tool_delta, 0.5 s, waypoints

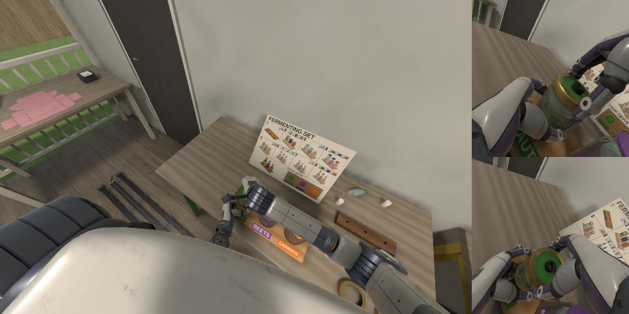R 45 638 289, -2 100 0, -7 0 100, 81, tips 16 -1 125, 24 95 126, 7 96 125, -10 43 56, -22 42 51. L 37 705 285, 79 34 50, 54 0 -84, 78, tips 15 0 125, 23 -93 125, 7 -93 125, -10 -43 56, -22 -42 51. Base. Head 20 52. Camera 768, 0 79 61, 100 0 0

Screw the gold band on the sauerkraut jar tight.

R500500501499499593485t501529500i498483501m500484499r500500500l500500500 L500500500500500500485t501474500i499512501m500514499r500500500l500500500 B500500500
